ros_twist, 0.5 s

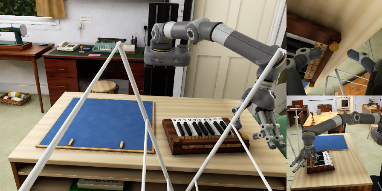R 785 316 88, 15 -16 -98, 87 49 5, 57, tips 0 -41 165, 30 121 160, 0 40 169, -30 123 159. Base. Camera 1553 -67 570, -91 -3 -42, -4 100 3

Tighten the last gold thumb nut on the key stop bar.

twist: {linear: {x: -0.112, y: -0.049, z: 0.133}, angular: {x: 0.00, y: 0.00, z: 0.00}}
gripper: {position: 0.059}
thumb: {thumb_x: 0.000, thumb_y: 0.000, thumb_z: 0.000}
index: {index_x: 0.000, index_y: 0.001, index_z: -0.001}
middle: {middle_x: 0.000, middle_y: 0.000, middle_z: 0.000}
ring: {ring_x: 0.000, ring_y: -0.001, ring_z: 0.002}
cmd_vel: {linear: {x: 0.000, y: 0.000}, angular: {z: 0.000}}
